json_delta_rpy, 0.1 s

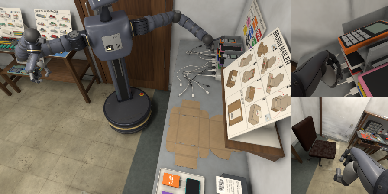R 417 -402 1181, 24 25 -94, 71 -71 0, 13, tips 17 28 106, 17 67 108, 6 43 74, -10 40 66, -22 39 60. L 174 804 858, 17 31 -94, 87 -49 0, 0, tips 16 -39 106, 19 -52 108, 7 -45 63, -10 -42 56, -22 -41 51. Base. Camera 1212 -53 1804, -62 14 -77, 29 95 -6

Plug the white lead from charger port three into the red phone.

{"right": {"grip": 0.14}, "left": {"grip": 0.03, "thumb": {"thumb_x": -0.9, "thumb_y": 8.1, "thumb_z": 3.0}, "index": {"index_x": -1.8, "index_y": -8.7, "index_z": 2.4}, "middle": {"middle_x": 0.0, "middle_y": -0.5, "middle_z": 2.1}, "ring": {"ring_x": -0.1, "ring_y": 0.9, "ring_z": 2.5}, "little": {"little_x": 0.5, "little_y": 0.6, "little_z": 3.1}}}
